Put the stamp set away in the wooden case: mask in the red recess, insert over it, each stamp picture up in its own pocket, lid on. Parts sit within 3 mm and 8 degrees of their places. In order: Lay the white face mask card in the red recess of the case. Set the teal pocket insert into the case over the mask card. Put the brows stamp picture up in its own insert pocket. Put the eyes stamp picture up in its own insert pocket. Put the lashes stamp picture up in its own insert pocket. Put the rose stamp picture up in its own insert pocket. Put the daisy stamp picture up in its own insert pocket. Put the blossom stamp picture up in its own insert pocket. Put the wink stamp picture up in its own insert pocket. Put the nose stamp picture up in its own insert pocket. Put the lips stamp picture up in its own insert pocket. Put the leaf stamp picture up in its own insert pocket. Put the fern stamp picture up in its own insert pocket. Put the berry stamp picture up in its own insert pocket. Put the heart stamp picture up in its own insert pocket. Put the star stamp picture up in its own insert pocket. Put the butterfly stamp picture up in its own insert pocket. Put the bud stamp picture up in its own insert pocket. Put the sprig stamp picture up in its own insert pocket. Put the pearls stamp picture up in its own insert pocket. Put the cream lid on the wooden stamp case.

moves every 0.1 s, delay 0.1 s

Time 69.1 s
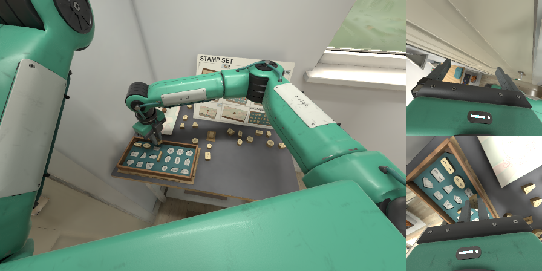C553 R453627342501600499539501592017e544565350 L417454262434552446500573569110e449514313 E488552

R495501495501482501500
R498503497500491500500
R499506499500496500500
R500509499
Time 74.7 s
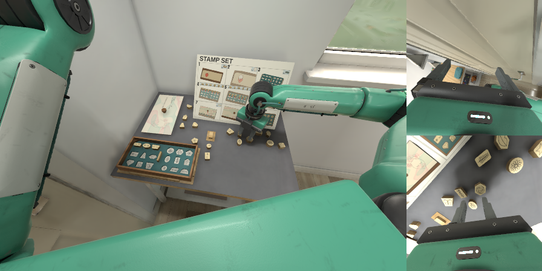C553 R553634354499600499571500429038e637566317 L417454262434552445500573569110e448514314 E488552

R511505500501507500500
R503501500
R500499500500500499500
hold
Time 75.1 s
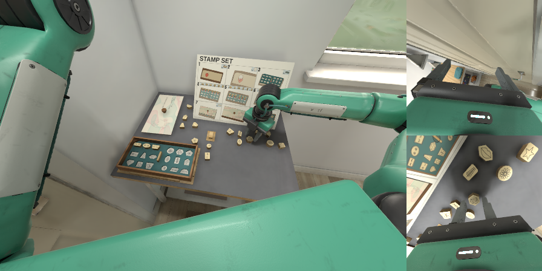C553 R556636354499600500566500425038e639566314 L417454262434552445500573569110e448514314 E488552

hold
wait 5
R499502498
R498506498e498498503
R498510498e498500503
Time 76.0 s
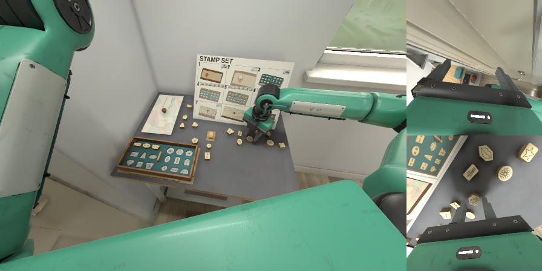C553 R556637354500600500566500425038e638566315 L417454262434552445500573569110e448514313 E488552

R499510499
R499508499
R499504499501500500484
hold
